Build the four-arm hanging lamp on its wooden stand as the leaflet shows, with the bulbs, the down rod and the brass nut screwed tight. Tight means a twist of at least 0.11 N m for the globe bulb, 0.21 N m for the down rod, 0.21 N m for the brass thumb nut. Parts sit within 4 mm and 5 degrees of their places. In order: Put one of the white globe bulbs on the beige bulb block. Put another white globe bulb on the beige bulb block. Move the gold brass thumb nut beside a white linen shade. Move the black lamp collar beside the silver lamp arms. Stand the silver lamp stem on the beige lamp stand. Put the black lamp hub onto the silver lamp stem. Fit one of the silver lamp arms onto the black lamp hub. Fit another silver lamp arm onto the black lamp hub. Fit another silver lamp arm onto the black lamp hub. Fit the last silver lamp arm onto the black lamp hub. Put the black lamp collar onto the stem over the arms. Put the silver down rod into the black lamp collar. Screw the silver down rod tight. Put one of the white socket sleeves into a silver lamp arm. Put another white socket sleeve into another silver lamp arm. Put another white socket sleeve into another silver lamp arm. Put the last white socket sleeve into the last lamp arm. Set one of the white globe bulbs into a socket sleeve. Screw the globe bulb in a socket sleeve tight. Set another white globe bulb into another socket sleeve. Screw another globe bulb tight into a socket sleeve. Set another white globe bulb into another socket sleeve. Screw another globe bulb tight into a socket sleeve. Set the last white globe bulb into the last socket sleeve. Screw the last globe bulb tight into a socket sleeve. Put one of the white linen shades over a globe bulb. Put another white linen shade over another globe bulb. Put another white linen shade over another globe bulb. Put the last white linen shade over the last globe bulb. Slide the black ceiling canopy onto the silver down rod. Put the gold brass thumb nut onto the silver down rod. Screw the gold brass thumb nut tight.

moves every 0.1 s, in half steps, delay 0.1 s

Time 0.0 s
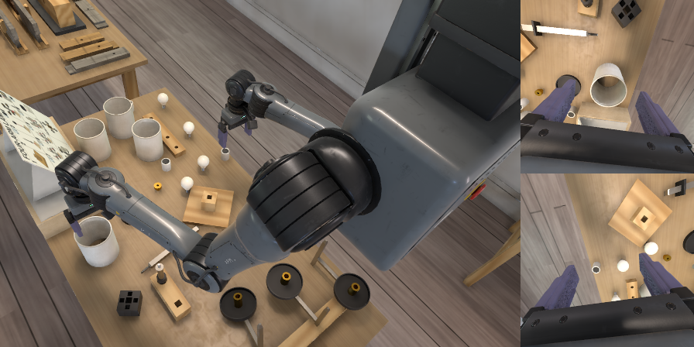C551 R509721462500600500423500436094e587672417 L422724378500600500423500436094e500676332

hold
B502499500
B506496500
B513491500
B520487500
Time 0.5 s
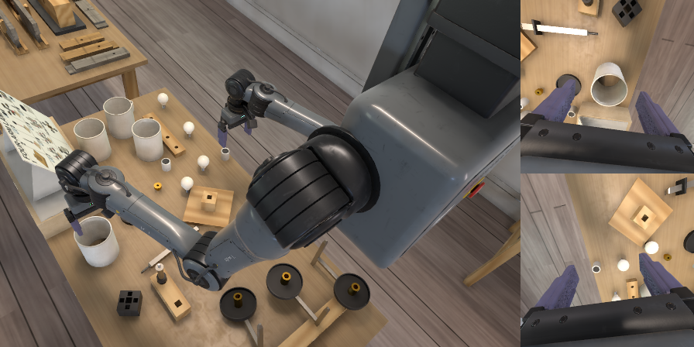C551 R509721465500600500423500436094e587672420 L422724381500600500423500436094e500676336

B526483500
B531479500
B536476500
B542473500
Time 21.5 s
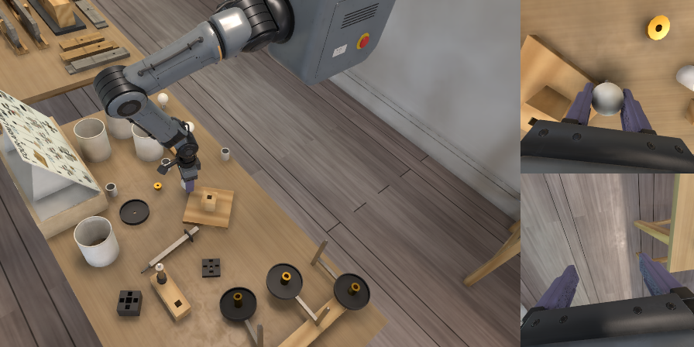C551 R493741602500600500423500436094e571692556 L470776453500600500458500591043e440643417

L488448545500480500500e490478507
L484462577500464500500
L480468607500452500500
L477468619500448500500
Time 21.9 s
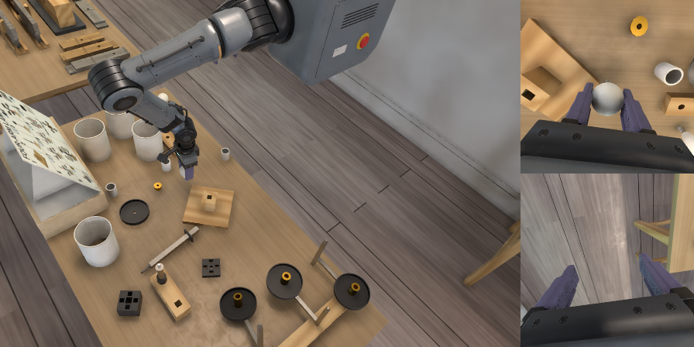C551 R493741602500600500423500436094e571692556 L467766466500600500441500580043e437642421

L474466622498446501500
L473468620498444499500
L474468622500444500500e483524588
L475468621500444500500
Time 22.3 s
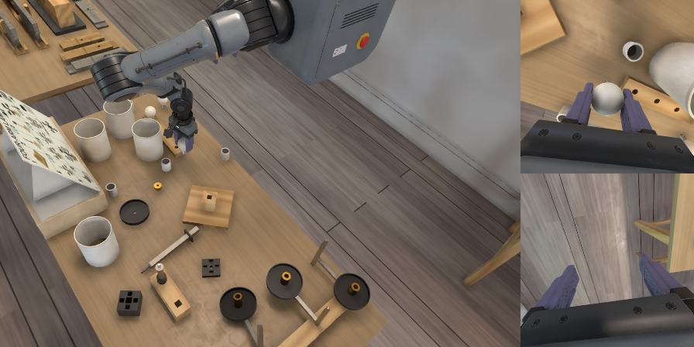C551 R493741602500600500423500436094e571692556 L462759492500600500413500550043e434648439

L474468622500442500500
L468472617500442500500
L445490602500438500500
L421512582500434500500
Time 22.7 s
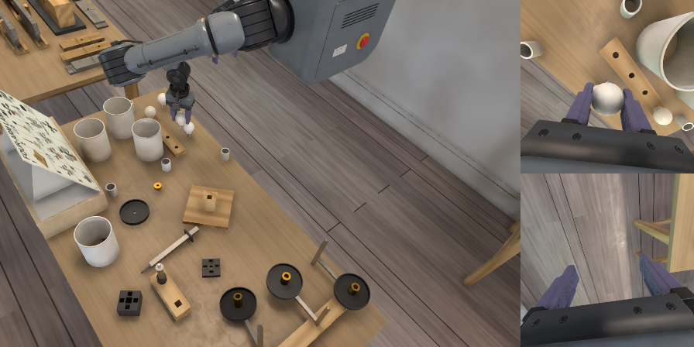C551 R493741602500600500423500436094e571692556 L455752519500600500400500508043e433652457

L406532551500438500500e507512540
L405546522501446502500e507512527
L425550506501462502500e509514518
L454546500501480502500
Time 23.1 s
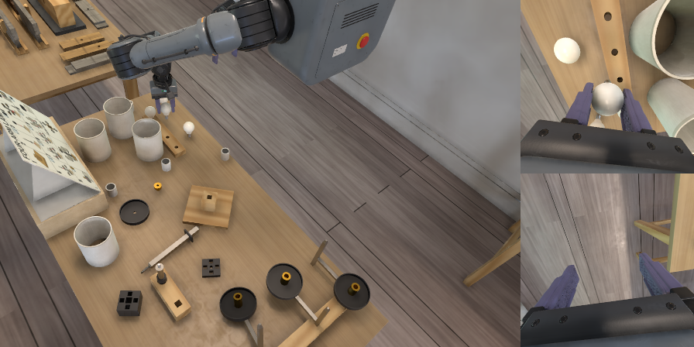C551 R493741602500600500423500436094e571692556 L435760528500600499407500464043e435655465

L481534499501492502500
L496522499
L500512500
hold
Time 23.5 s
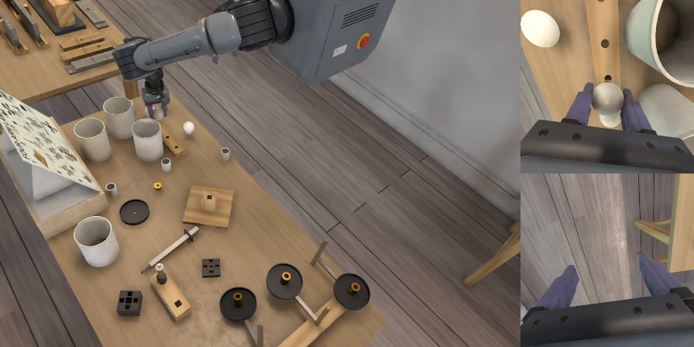C551 R493741602500600500423500436094e571692556 L431767529500600500409500458043e437658467

L499500498
hold
hold
hold
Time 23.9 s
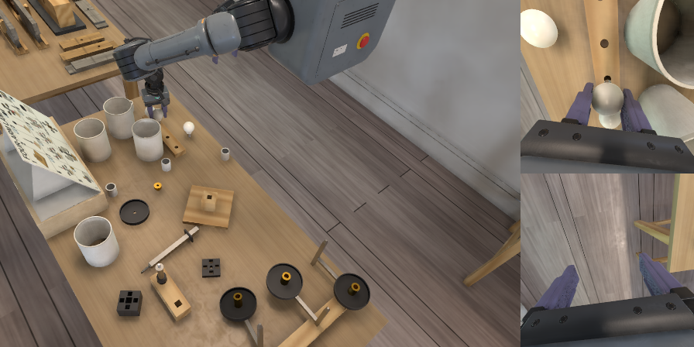C551 R493741602500600500423500436094e571692556 L431767529500600500409500458043e437658467

L501516502501500498500
L499532502
L500534500
L500524500
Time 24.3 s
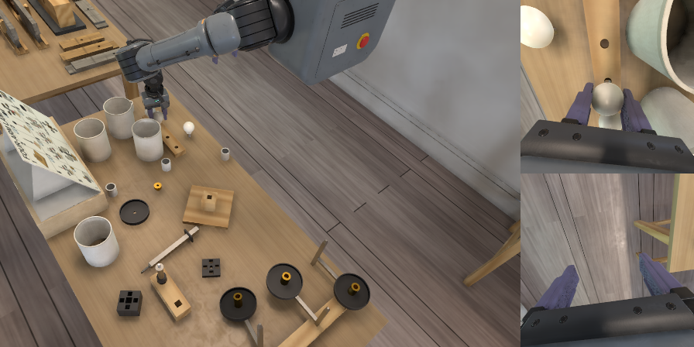C551 R493741602500600500423500436094e571692556 L431772529501600500409501458043e438660468

L500512500
hold
hold
L500510500
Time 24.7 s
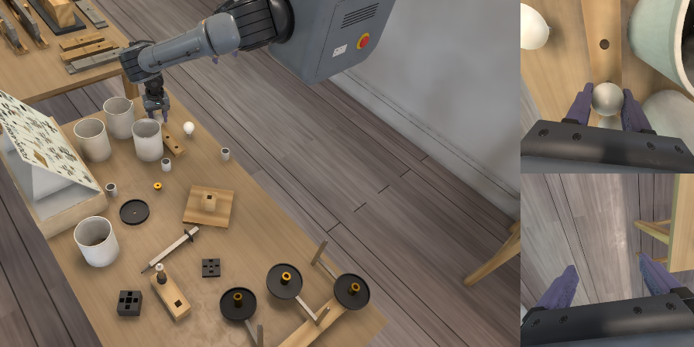C551 R493741602500600500423500436094e571692556 L431774529501600501409501459043e439661469

L500518500
L500514500
hold
hold
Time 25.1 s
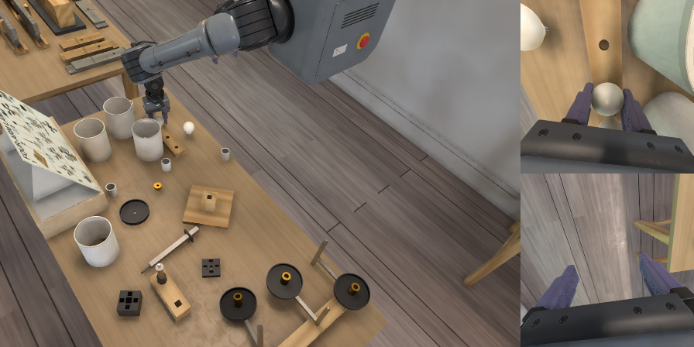C551 R493741602500600500423500436094e571692556 L431776529501600500409501459043e440662470

L500504500500500500520
hold
hold
hold
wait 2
